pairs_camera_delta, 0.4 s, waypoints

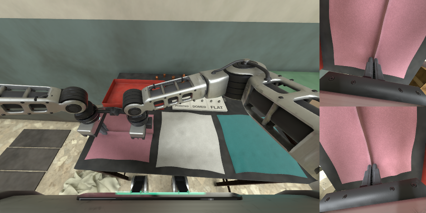R -73 116 465, -1 61 79, 5 -79 61, 2. L -243 109 470, 0 61 79, -5 79 -61, 2. Base. Head 0 52. Camera 451, 0 -61 -79

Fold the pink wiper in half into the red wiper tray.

R: position x=+0 y=-6 z=-8 rotation rx=-0.4 ry=+0.3 rz=-0.1 grip=+1 | L: position x=+0 y=-6 z=-8 rotation rx=-0.2 ry=-0.5 rz=-0.2 grip=+1 | base forward=+0 left=+0 turn_left=+0.0 | head pan=-1.0 tilt=-1.0
